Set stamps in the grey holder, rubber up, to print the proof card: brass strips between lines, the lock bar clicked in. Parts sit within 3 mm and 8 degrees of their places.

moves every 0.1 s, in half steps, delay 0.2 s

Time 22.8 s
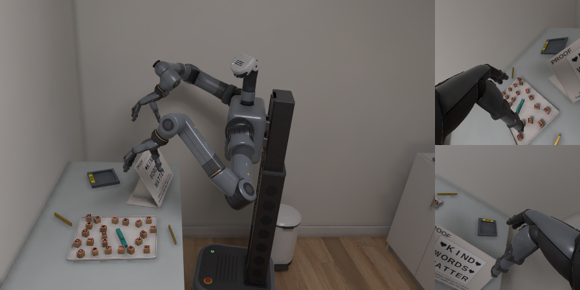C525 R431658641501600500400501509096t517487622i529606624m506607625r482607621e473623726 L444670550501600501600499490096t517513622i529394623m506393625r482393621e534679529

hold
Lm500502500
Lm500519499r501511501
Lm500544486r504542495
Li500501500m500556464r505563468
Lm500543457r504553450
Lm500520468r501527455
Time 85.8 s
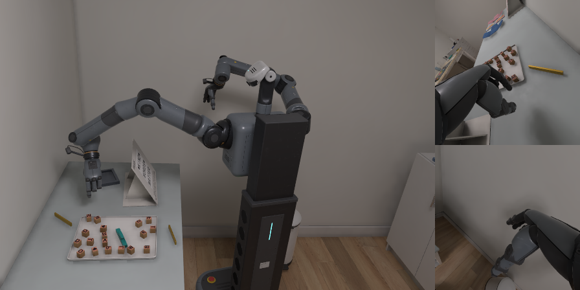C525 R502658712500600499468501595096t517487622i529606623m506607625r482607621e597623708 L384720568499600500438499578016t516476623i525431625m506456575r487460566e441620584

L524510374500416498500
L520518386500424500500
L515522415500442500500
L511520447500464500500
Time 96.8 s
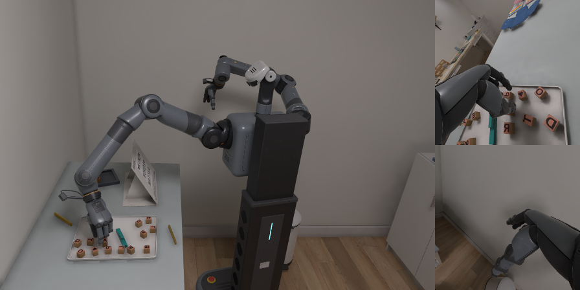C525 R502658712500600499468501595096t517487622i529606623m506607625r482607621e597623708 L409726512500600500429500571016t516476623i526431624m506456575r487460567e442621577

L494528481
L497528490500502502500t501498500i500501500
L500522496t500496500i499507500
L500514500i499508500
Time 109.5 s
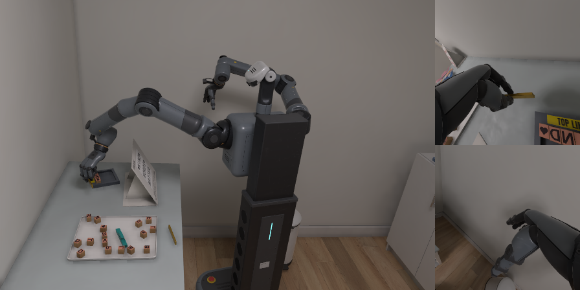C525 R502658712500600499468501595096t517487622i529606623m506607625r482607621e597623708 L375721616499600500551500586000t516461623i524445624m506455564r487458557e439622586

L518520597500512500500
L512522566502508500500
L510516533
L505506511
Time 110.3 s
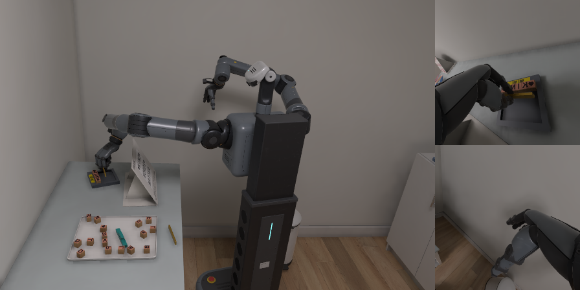C525 R502658712500600499468501595096t517487622i529606623m506607625r482607621e597623708 L380725638500600500559500580000t516461623i524445624m506455564r487458557e433643586

L502500500501500504500
L504502502503498508500
L505506505504494513500
L505508505506492515500
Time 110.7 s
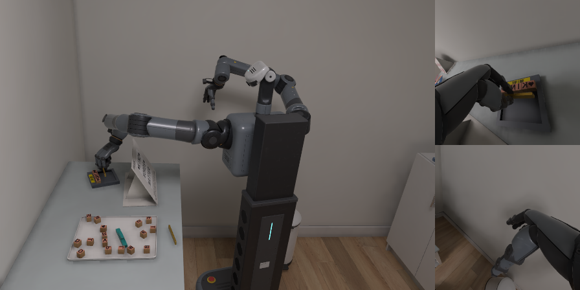C525 R502658712500600499468501595096t517487622i529606623m506607625r482607621e597623708 L380726639497600501559501581000t516461623i524445624m506455564r487458557e433642586

L503510504505494511500
L502510502503496506500
L502516500t503493498r500499500
L502522500
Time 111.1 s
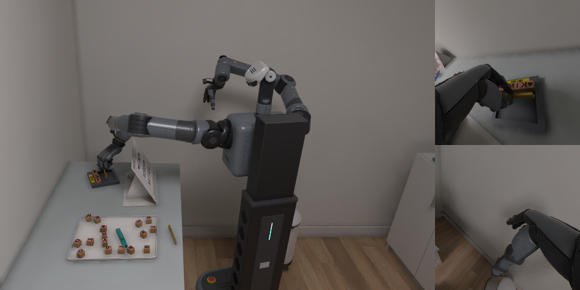C525 R502658712500600499468501595096t517487622i529606623m506607625r482607621e597623708 L380728640489599504555503583000t516461623i524445624m506455564r487458557e433643586

L500522500
L500516498
L502508496
L505502495
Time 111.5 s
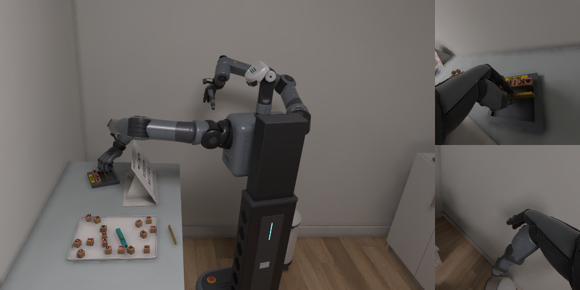C525 R502658712500600499468501595096t517487622i529606623m506607625r482607621e597623708 L380732640488599505555502584000t516461623i524445624m506455564r486457557e432647586

L505498493
L503498490
L503500494
L502502496498500500500
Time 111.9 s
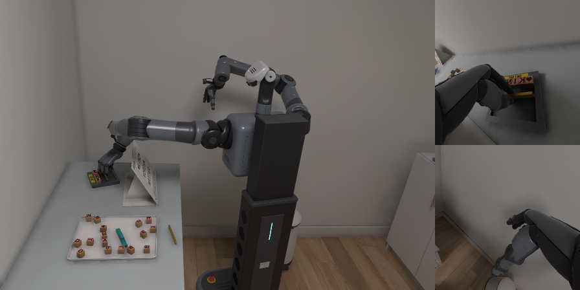C525 R502658712500600499468501595096t517487622i529606623m506607625r482607621e597623708 L381733638488599505555503584000t516461623i524445624m506455564r486457557e433645585

L500506500492500497500
L500508502489500495500
L500510502487500492500
L500510502489500493500
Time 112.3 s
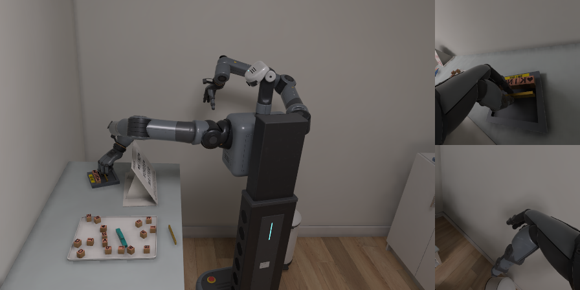C525 R502658713500600499468501595096t517487622i529606623m506607625r482607621e597623708 L381734638489599502555505583000t517462623i524445624m506455564r486457557e432648586

L500508502492498497500
L500504502
L500502502
hold
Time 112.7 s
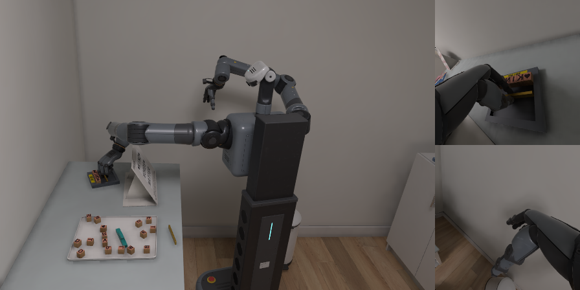C525 R502658713500600499468501595096t517487622i529606623m506607625r482607621e597623708 L381735639493600495555508583000t517461623i524445624m506455564r486457557e431653589

hold
Lt502495499i500504499
L500500502t501498500i500502500
Lt500501500i500499500
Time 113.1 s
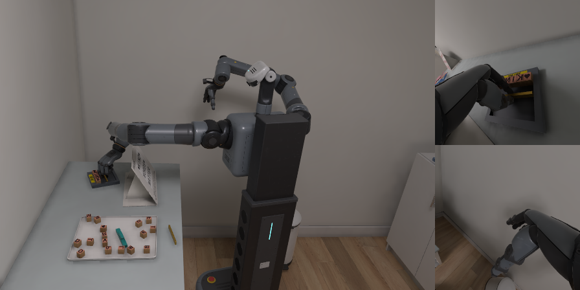C525 R502658712500600499468501595096t517487622i529606623m506607625r482607621e597623708 L381736639493600495555508583000t516461623i524445624m506455564r486457557e431653589

Lt500502500
Lt500503500i500498500
Lt500503500i500498500
L500498500t500504500i500498500
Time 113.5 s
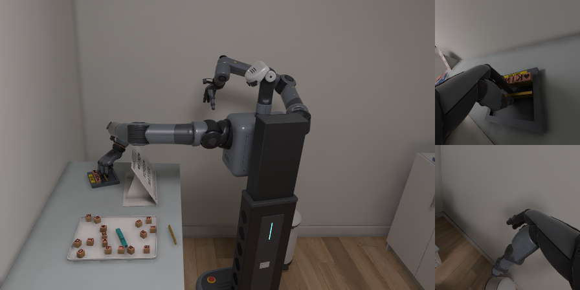C525 R502658712500600499468501595096t517487622i529606623m506607625r482607621e597623708 L381735639493600495555508583000t516462623i524443625m506455564r486457557e431653589

L500494500
L502478500500498500500t500503500m500500501r500500501
L502464500502492502500t500503500i500498500m500501505r500501505
L503462504505478509500t501509500i501492500m500500506
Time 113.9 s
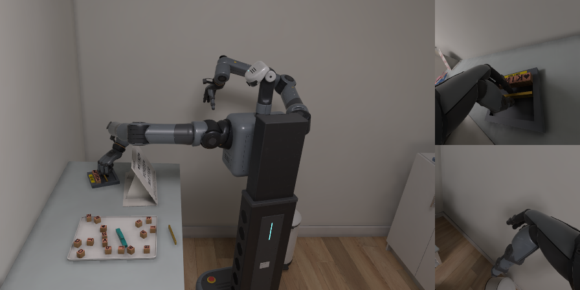C525 R502658712500600499468501595096t517487622i529606623m506607625r482607621e597623708 L381734639493600495554508584002t516466623i525441625m506455564r486457557e431652589

L507470509510460517500t501512500i501488500m500500506r500501505
L508484513515446522500m500500506r500501505
L508494517519436525500m500501505
L510500519523432525500r500501504
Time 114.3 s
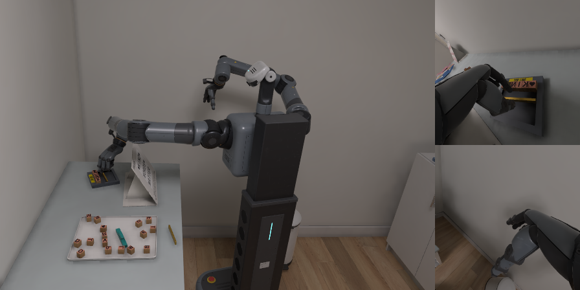C525 R502658712500600499468501595096t517487622i529606623m506607625r482607621e597623708 L382727641483599499529506595017t517477623i526431625m506456571r487458563e431653590

L510500519527432526500m500500502r500501502
L510504515529436524500
L508504515530442520500
L507504511522458515500
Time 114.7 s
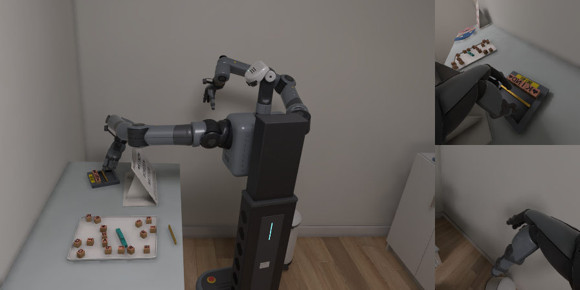C525 R502658713500600499468501595096t517487622i529606623m506607625r482607621e597623708 L383727645467594503486492599020t517479623i526429625m506456574r487460566e431659593

L503502506515474510500
L504500502507488505500
hold
hold
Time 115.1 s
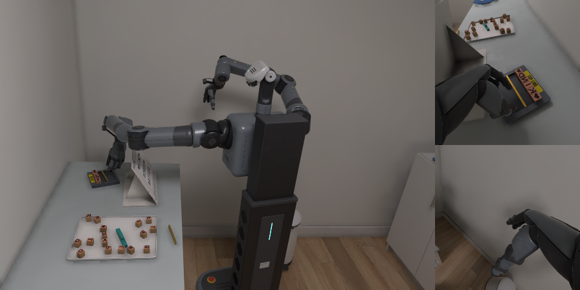C525 R502658712500600499468501595096t517487622i529606623m506607625r482607621e597623708 L384728647456590506461475588020t517479623i526429625m506456575r487460567e431660592

L500500500
hold
L500506502502498498500
L502512502502496498500
L502516502
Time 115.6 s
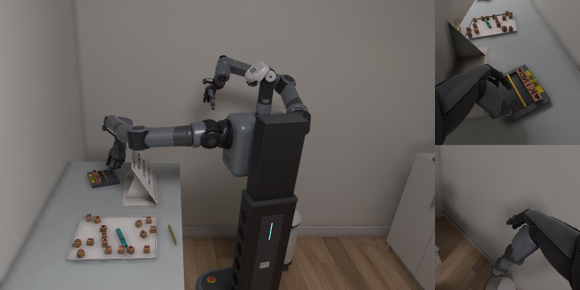C525 R502658712500600499468501595096t517487622i529606623m506607625r482607621e597623708 L384728647456590506460474588020t517479623i526429625m506456575r487460567e431660592

L502518500
L500518500
L498516498
L496514498502500500500
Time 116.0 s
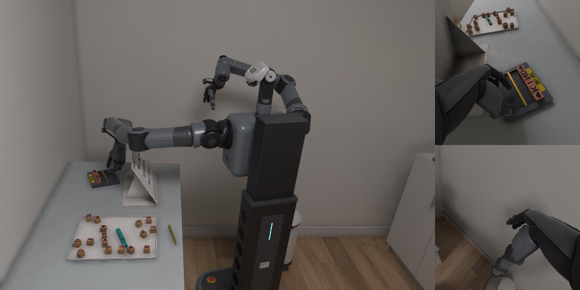C525 R502658712500600499468501595096t517487622i529606623m506607625r482607621e597623708 L384732647457590506459474587020t517479623i526429625m506456575r487460567e431662593

L496512498
L498508500
L498504498
L494502497
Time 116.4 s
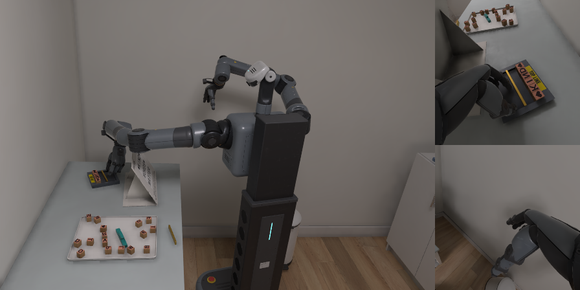C525 R502658712500600499468501595096t517487622i529606623m506607625r482607621e597623708 L383734647456590507459473587020t517479623i526429625m506456575r487460567e431663593

L491500495
L489498493
L485498492
L485500492
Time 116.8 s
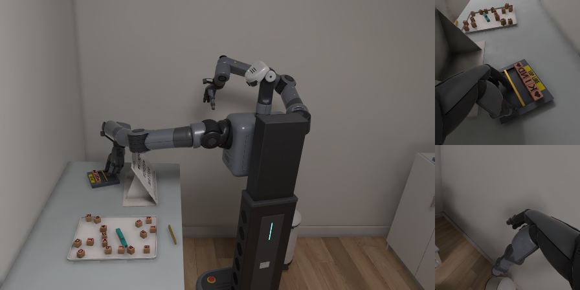C525 R502658712500600499468501595096t517487622i529606623m506607625r482607621e597623708 L381735646457590507459474587020t517479623i526429624m506456575r487460567e431663593

L487500492
L487500492
L487500494
L491500495
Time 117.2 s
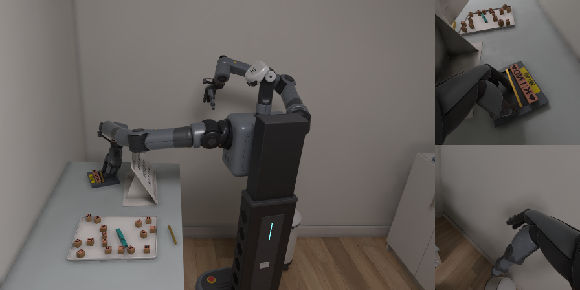C525 R502658712500600499468501595096t517487622i529606623m506607625r482607621e597623708 L379735644457590507459473587020t517479623i526429625m506456575r487460567e431663593

hold
L498498498
hold
Li500500501
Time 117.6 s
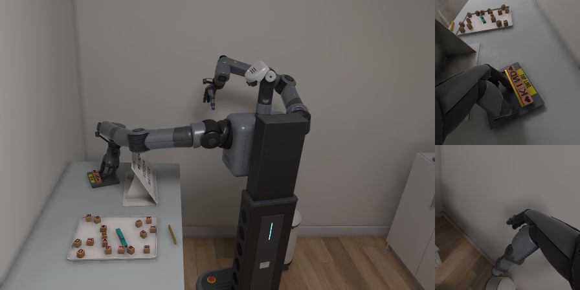C525 R502658712500600499468501595096t517487622i529606623m506607625r482607621e597623708 L377735643457590507459473587020t517479623i526429625m506456575r487460567e431663593

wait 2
L502498502i500499500
L506494503
L506482503
L504466500500498500500
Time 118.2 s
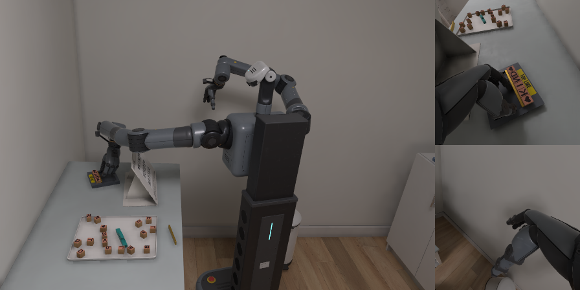C525 R502658712500600499468501595096t517487622i529606623m506607625r482607621e597623708 L377734644456590507459473587020t517479623i526429625m506456575r487460567e431663593

L507450491502492498500
L511444477506484497500t500498501i500504500
L517460458513470494500t500496501i500505500
L523480442519460492500t500496500e512434451
